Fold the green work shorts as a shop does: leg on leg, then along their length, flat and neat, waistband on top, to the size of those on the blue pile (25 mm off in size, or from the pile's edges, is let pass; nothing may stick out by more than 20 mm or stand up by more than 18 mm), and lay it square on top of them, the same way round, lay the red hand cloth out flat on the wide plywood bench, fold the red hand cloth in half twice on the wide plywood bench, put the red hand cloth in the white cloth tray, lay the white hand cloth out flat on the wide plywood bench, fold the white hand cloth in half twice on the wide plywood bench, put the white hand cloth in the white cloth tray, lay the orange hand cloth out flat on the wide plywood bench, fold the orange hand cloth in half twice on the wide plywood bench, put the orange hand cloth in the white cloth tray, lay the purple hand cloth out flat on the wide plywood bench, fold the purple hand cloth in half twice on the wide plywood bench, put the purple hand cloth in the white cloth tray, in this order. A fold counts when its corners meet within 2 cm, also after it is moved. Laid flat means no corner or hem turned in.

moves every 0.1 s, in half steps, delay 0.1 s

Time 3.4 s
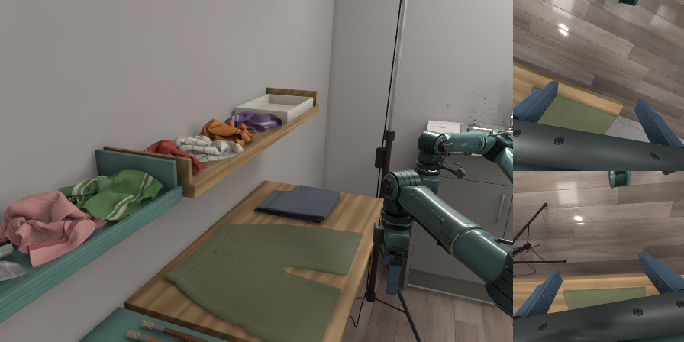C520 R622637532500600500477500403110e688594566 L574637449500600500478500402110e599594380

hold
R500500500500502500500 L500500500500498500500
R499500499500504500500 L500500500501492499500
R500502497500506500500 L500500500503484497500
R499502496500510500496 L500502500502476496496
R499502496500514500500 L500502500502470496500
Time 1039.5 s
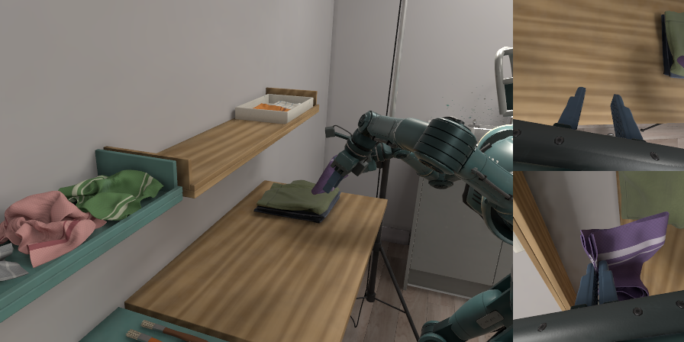C520 R569616600408531524530595493004e675637621 L550611519460587528557499582037e584556430

R523460569499496496500 L499482499504518504500
R525458564499496496500 L499484499504516504500
R528458562497498494500 L499486499504514504500
R530458565499500493500 L499486499503512503500
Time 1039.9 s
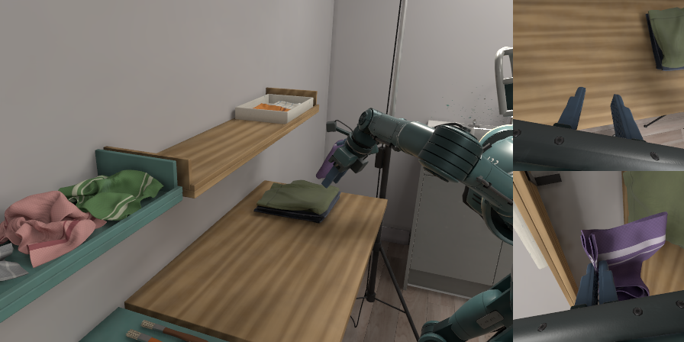C520 R574607615408534520533594493004e684627629 L550608519461585536568500574037e585558426

R529460563 L499486499503510503500
R529458563499500496500 L499488499503510503500
R529458563499500496500 L499490499501512501497
R528456559499500496500 L499490499501512501500
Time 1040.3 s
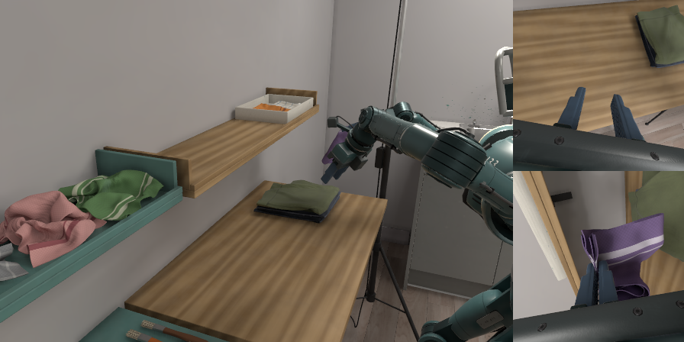C520 R580598629410538520537593492004e691619632 L549605519462583541574500568037e585559423

R527458552500500494500 L500488500503510503500
R524458546499502493500 L500488500504508502500
R523456542499504493500 L500490500503506500496e504498493
R523458536499504496500 L500492500501506501500
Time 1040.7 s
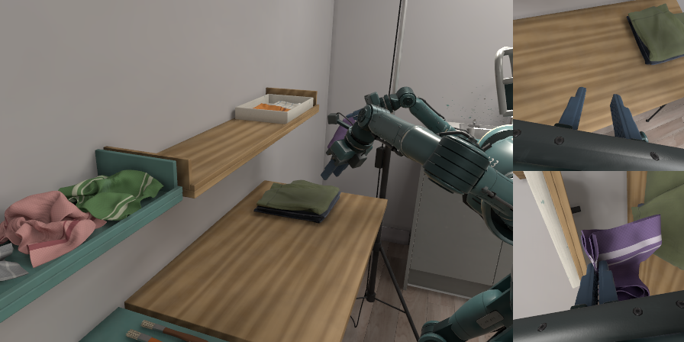C520 R586588641411542520541591491004e693612634 L549602518465582546579500561034e585561420

R522460532499504496500 L501492501501506501500
R515470522499502496500 L500494500
R508482512500502497500 L499496499500502500500
L500498500
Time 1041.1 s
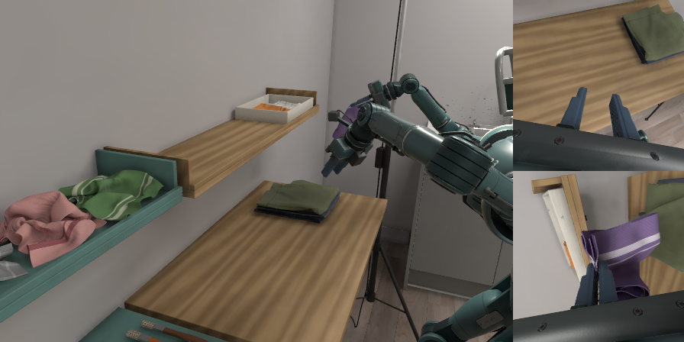C520 R591580648413545522543589489004e691608635 L549600519466581548581499558033e586561420

hold
R500500500
hold
hold
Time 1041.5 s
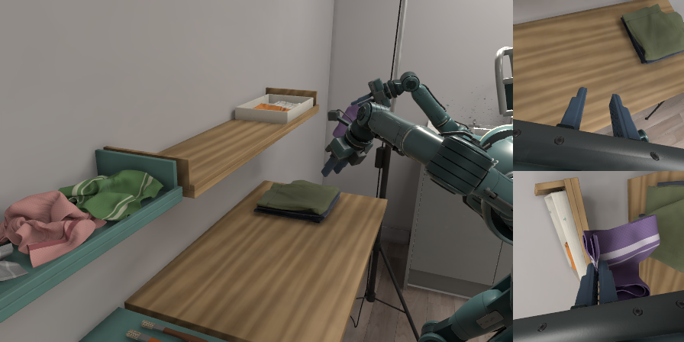C520 R591579649414545523544589489004e691608635 L549600518466581548582500558033e586561420

hold
hold
R500494500 L500494500
R500482500e497482500 L500482500e501482499
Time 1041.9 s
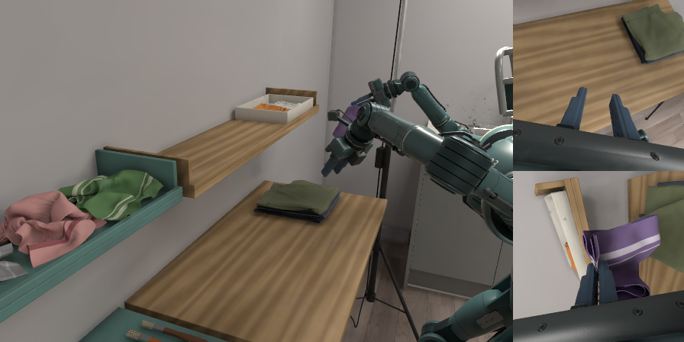C520 R591579649414545523544589489004e691608635 L549600519466581548582500558033e586561420

R500470500e500466500 L500468500e501466499
R500460500e499458501 L500458500e500460500
R500452500e492456500 L500452500e500460500
R500452500e492456500 L500452500e500458500
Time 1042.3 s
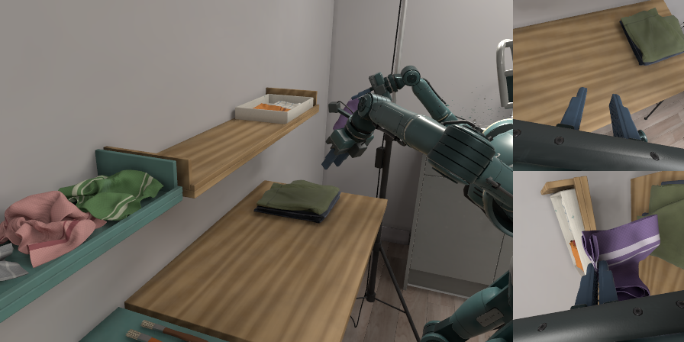C520 R591572649414545523544589489004e691602635 L549593518466581548582500558033e586555420

R500456500e497456500 L500458500e500458500
R500460500e500458500 L500460500e501458499
R500462500e500460500 L500460500e501460499
R500460500e500460500 L500460500e500460500
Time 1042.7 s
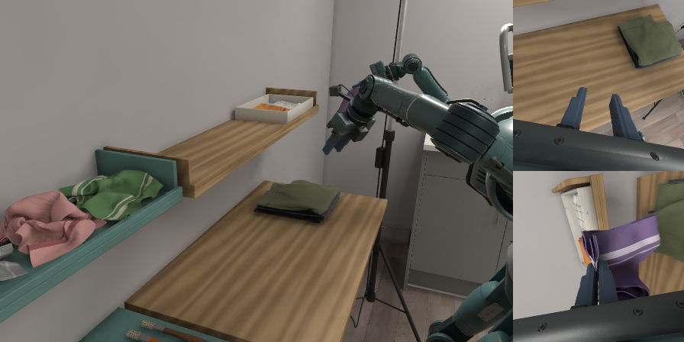C520 R591562649414545523544589489004e690592635 L549583518466581548582500558033e586545420

R500460500e500460500 L500462500e500460500
R500460500e500460500 L500462500e500460500
R500464500e500460500 L501462501e500462500
R500464500e500462500 L501462501e500464500
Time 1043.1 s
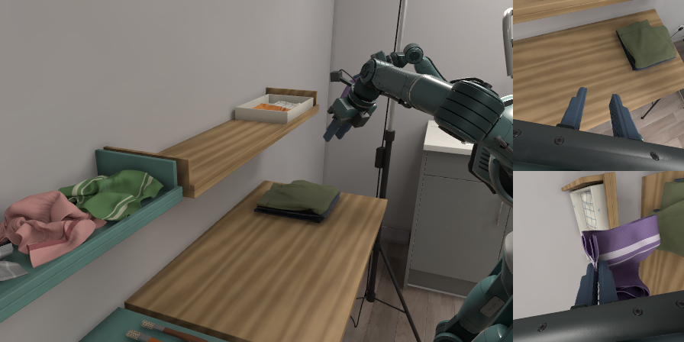C520 R591553649414545523544589489004e690583635 L549575518466581548582500558033e586536420

R500464500e500462500 L500464500e500464500
R500466500e500464500 L499466499e499464499
R500468500e503462500 L500468500e499462499
R500474500e508464500 L500474500e499464499
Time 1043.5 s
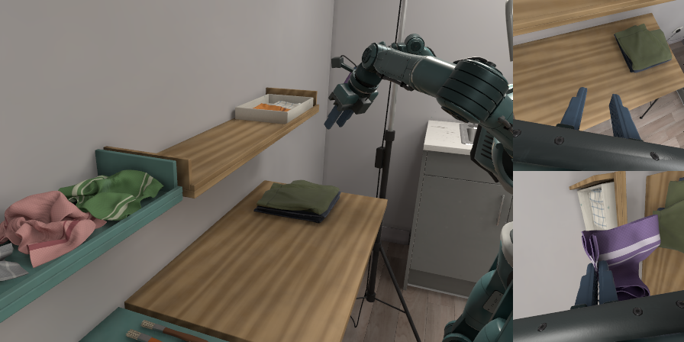C520 R591545649414545523544589489004e690575635 L549566518466581548582500558033e586528420

R501486501 L500486500e499480499
hold
hold
hold
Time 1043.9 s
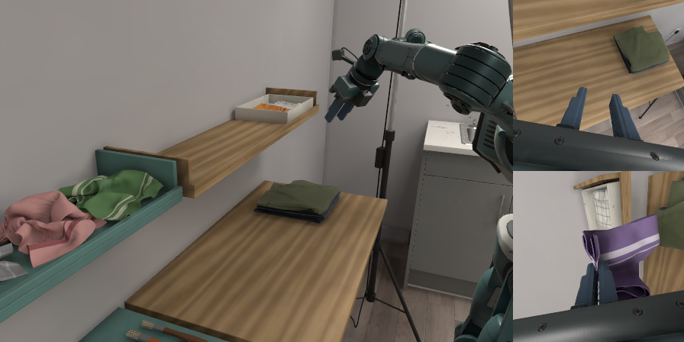C520 R591542649414545523544589489004e691570635 L550563519466581548582500558033e586523420

hold
hold
hold
hold
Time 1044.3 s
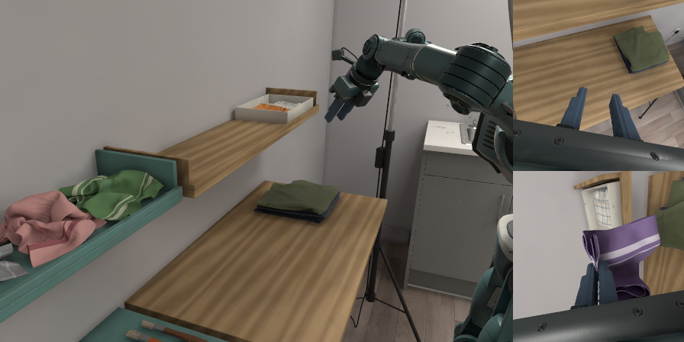C520 R591542649414545523544589489004e691570635 L549563518466581548582500558033e586524420

hold
hold
hold
hold
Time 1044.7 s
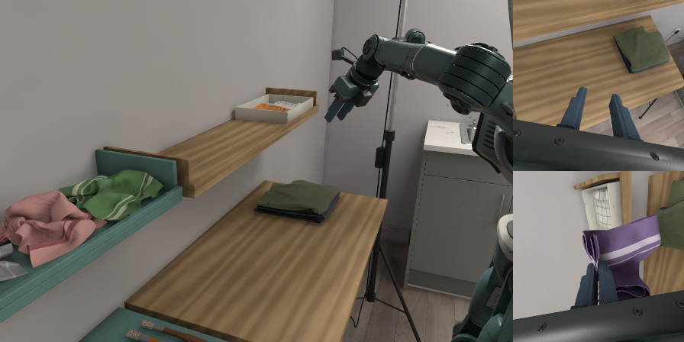C520 R591542649414545523544589489004e691570635 L549563519466581548582500558033e586523420

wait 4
B502499500
B512496500
B526491500
B539486501
B548483501
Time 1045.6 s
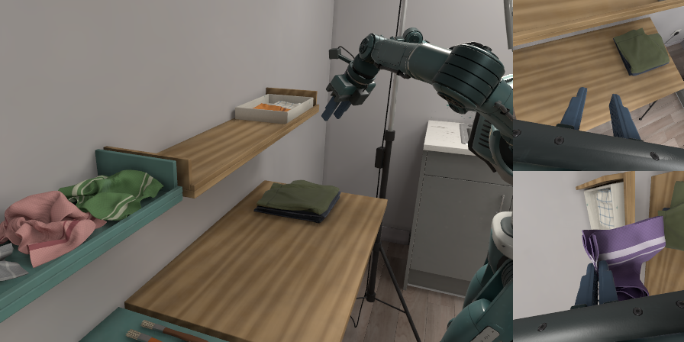C520 R588541652413545523543589489004e687570639 L546562522466581548582500558033e582523423

R497504503499498499500 B552482501
B549483500
B543485500
B532488501
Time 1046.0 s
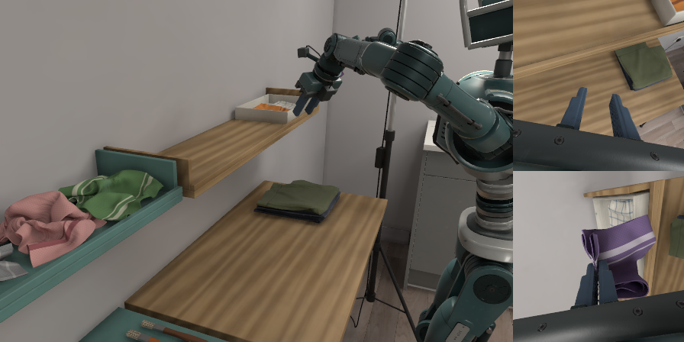C520 R570542669414546521544589489004e670570655 L528563538466581548581500558033e565523439

B518493501
hold
hold
hold
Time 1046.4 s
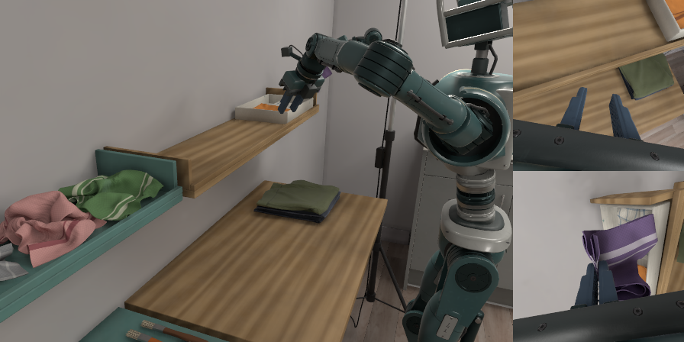C520 R562542676414546521544589489004e662570662 L521563546466581548581500558033e558523446

hold
hold
hold
hold
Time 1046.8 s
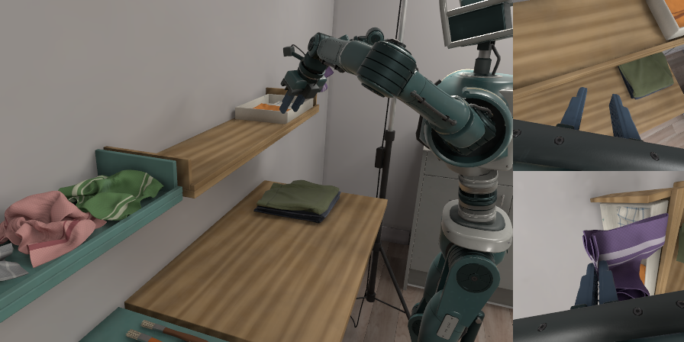C520 R563542675414546521544589489004e663570661 L522563545466581548581500558033e559523446

hold
hold
hold
hold
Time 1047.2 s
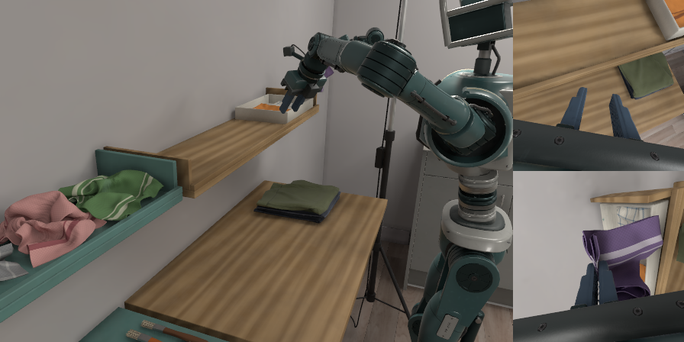C520 R563542675414545521544589489004e663570661 L522563545466581548581500558033e559523446

hold
hold
hold
hold
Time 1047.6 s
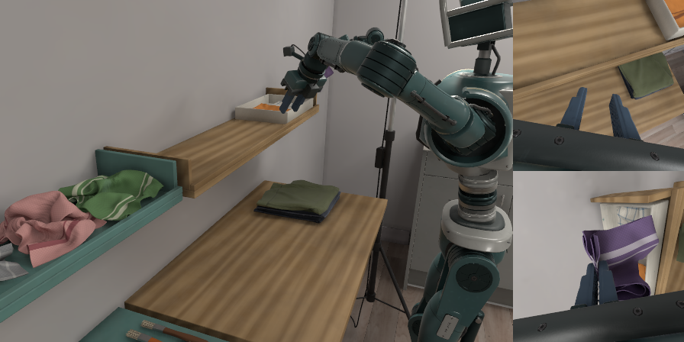C520 R563542675414545521544589489004e663570661 L522563545466581548581500558033e559523446

R490500501
R480500502
R464502506500498500500
R452500507501496501500
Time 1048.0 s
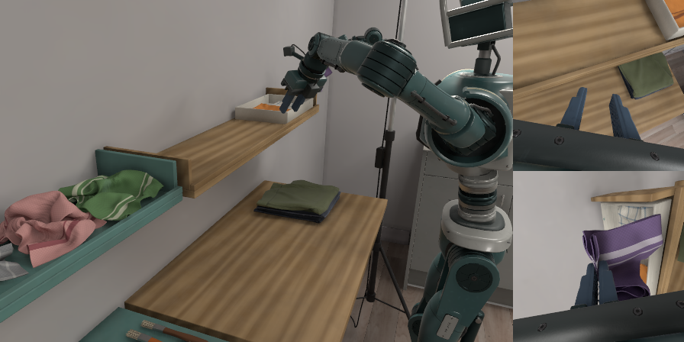C520 R561542676414546521544589489004e661571661 L522563545466581548581500558033e559523446

R446500507
R446500510501498501500
R447502511
R450502511500498503500
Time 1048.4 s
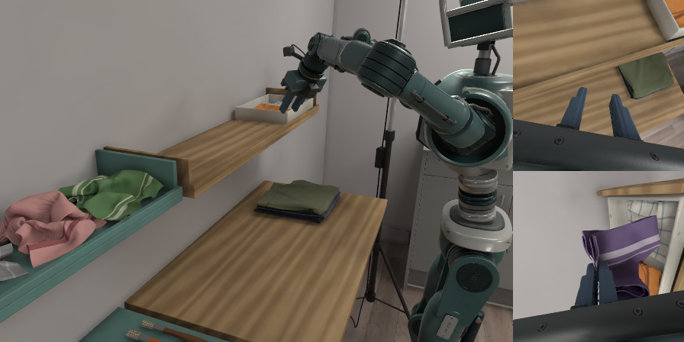C520 R549542677413545519544589490004e650571660 L522563545466581548581500558033e559523446

R452504510500496503500
R454504510501496501500
R456506511501496501500
R456508511500496503500
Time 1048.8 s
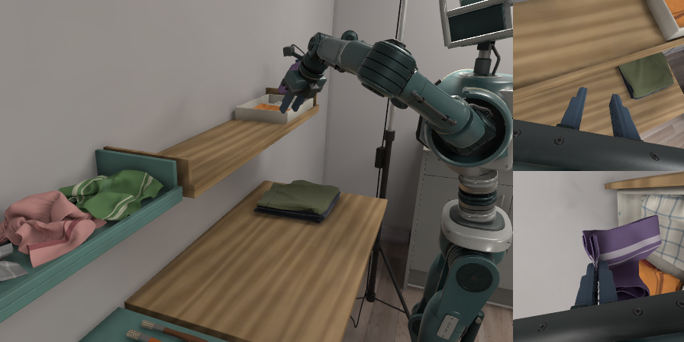C520 R538542680412544517543590492004e641570657 L522563545466581548581500558033e559523446

R457510510500496503500
R462510509500494503500
R466510510
R469510510501496501500
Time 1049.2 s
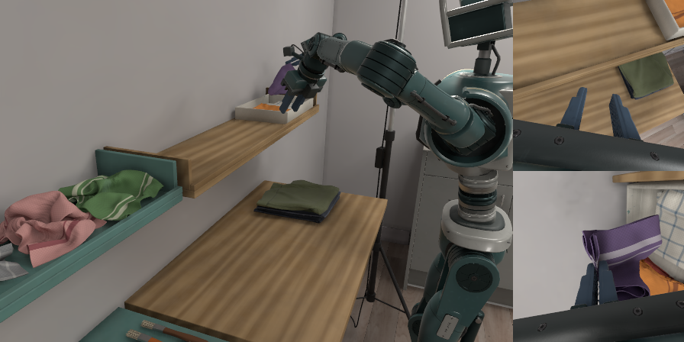C520 R529545682410542513541591493004e633569655 L522563545466581548581500558033e559523446

R473512509501496501500
R474514508501496501500
R477512508500496500500
R479512506500496500500
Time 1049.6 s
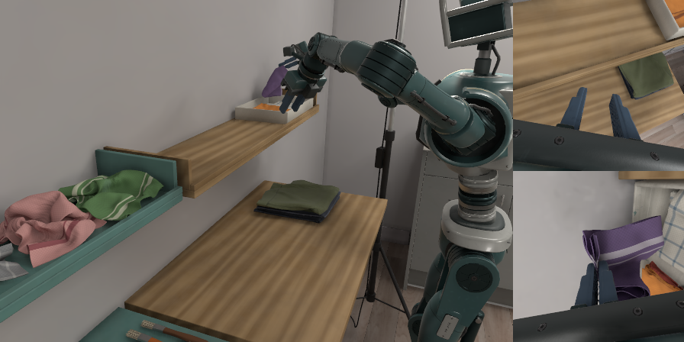C520 R523547684409541511541591495004e628568652 L522563545466581548581500558033e559523446

R481512506500496500500
R483514505500496500500
R490508504
R496504501
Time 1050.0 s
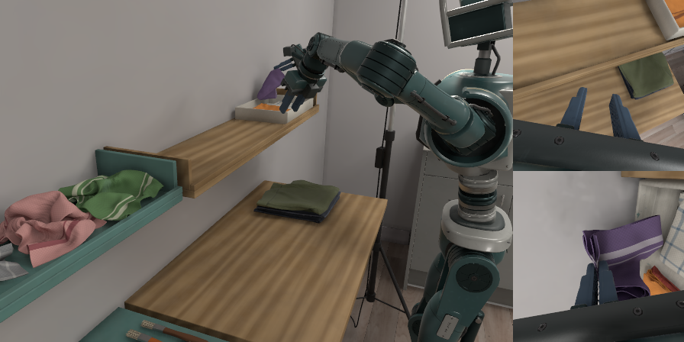C520 R518550686409541508541591496004e624566650 L522563545466581548581500558033e559523446

R499502501
hold
hold
hold
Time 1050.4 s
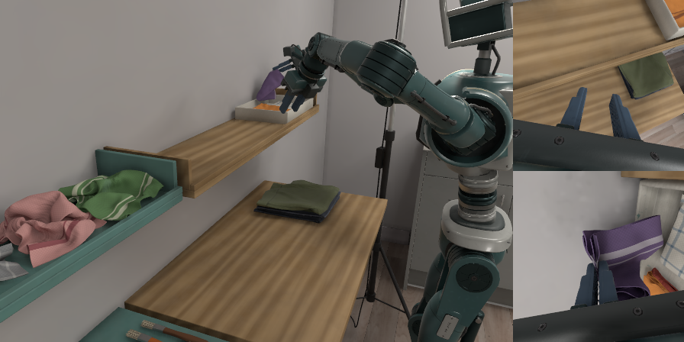C520 R517551686409541508540591497004e624566650 L522563545466581548581500558033e559523446

hold
hold
hold
hold
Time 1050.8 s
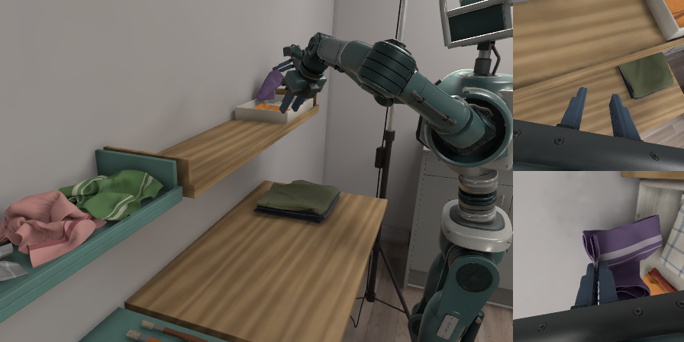C520 R517551686409541508541591497004e624566650 L522563545466581548581500558033e559523446

R500500500500498500500
hold
hold
hold
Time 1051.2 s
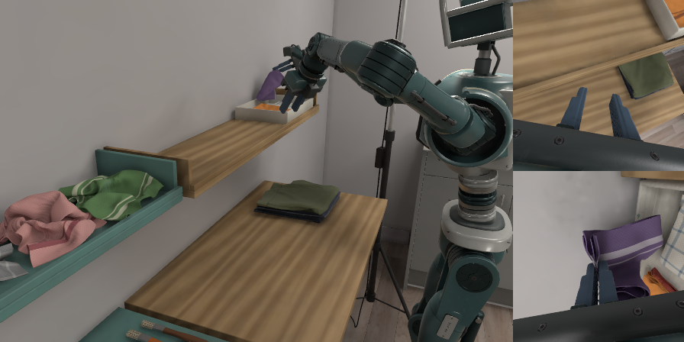C520 R517551686409541507541591497004e624566650 L522563545466581548581500558033e559523446

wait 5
R500504500
R497508500
R496514501500498500500
R494518500500496503500
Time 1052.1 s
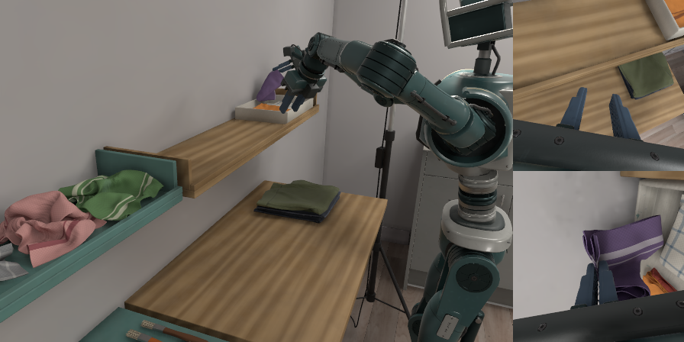C520 R517551686409541507540591497004e624567650 L522563545466581548581500558033e559523446

R493520501500496503500
R493522501501496501500
R491520503501496501500
R490518501
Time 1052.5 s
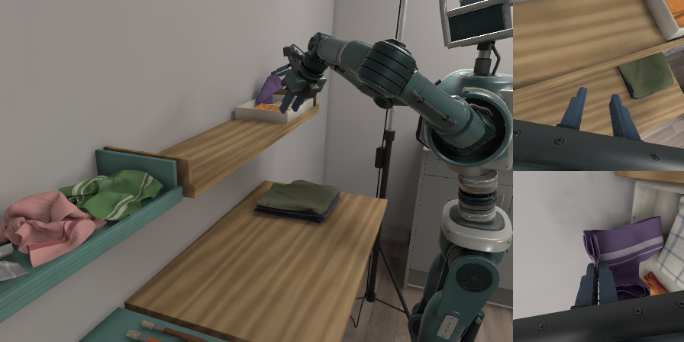C520 R516556686408539504539592498004e623569649 L522563545466581548581500558033e559523446

R490518501499500501500
R493516501499502501500
R500514497496508501500
R507510493492514500500
